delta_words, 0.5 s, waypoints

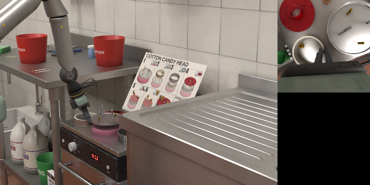R -220 632 1911, 33 93 12, 34 0 -94, 9. Base. Camera 661, 0 26 97, 100 1 0

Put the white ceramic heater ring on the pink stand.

R up 20 near 1 close 9
